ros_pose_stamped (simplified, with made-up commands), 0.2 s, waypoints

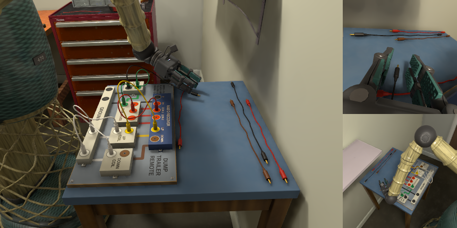R 716 125 48, 87 -28 -42, -31 -95 0, 36. Camera 850 -690 493, -21 79 -58, 97 23 -3
pose: {position: {x: 0.7161, y: 0.1247, z: 0.0477}, orientation: {x: 0.831, y: -0.130, z: 0.534, w: 0.083}}
gripper: {position: 0.0361}

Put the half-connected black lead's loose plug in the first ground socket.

pose: {position: {x: 0.7154, y: 0.1241, z: 0.0465}, orientation: {x: 0.835, y: -0.131, z: 0.529, w: 0.080}}
gripper: {position: 0.0251}
